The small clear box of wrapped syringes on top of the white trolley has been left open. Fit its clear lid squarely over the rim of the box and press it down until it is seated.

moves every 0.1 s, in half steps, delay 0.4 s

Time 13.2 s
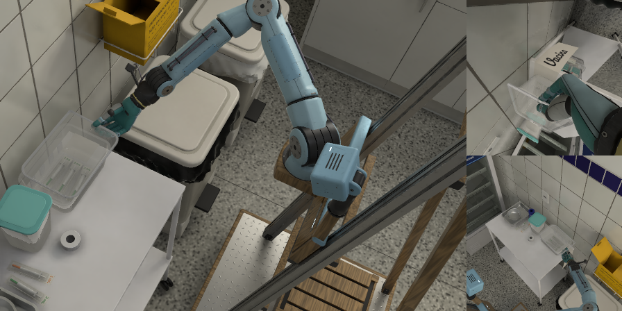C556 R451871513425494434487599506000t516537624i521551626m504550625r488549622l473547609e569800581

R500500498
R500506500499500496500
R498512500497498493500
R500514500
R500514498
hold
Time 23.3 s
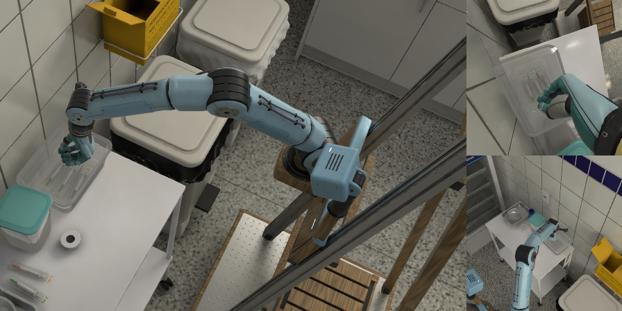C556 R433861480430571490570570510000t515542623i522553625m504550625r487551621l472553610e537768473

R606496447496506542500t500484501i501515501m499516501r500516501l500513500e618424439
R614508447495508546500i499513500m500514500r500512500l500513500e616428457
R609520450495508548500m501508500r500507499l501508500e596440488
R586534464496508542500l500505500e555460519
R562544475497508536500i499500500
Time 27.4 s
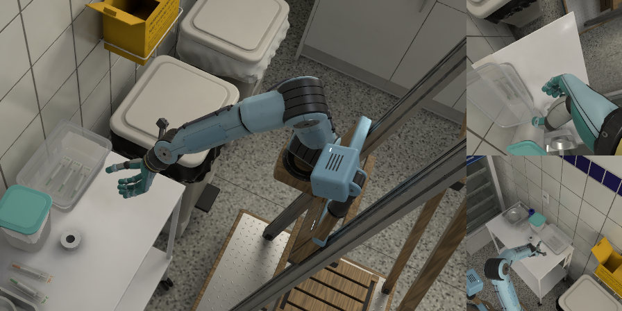C556 R472859462409541495541591502063t515508624i521586625m504585625r487586621l472588610e578748454

hold
R506488503
hold
hold
hold
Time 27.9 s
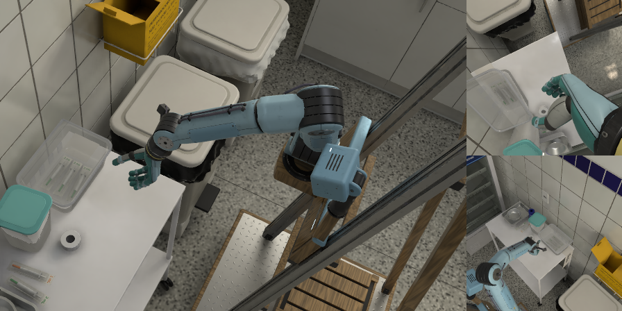C556 R478847463417556495556583503063t515508624i521586625m504585625r487586621l472588610e586747449

hold
hold
hold
hold
hold
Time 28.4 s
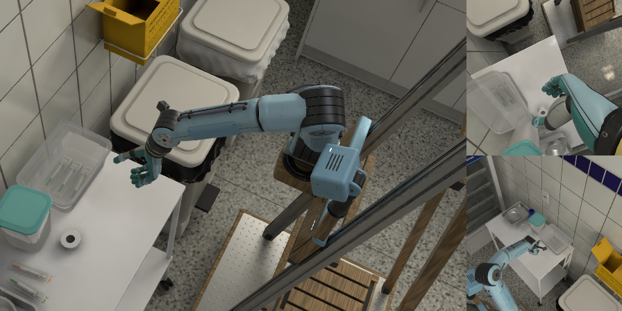C556 R479846463418558496558582503063t515508624i521586625m504585625r487586621l472588610e587747449

hold
hold
hold
hold
hold
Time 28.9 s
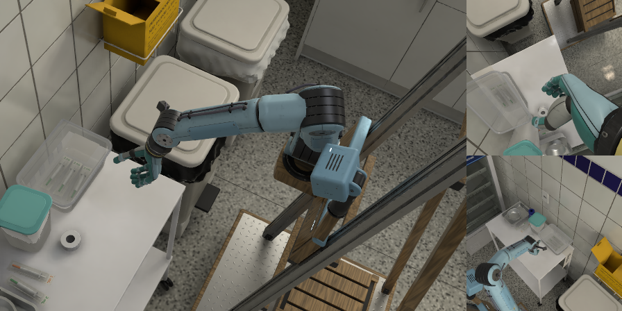C556 R479846463418558496557582503063t515508624i521586625m504585625r487586621l472588610e587747449

done
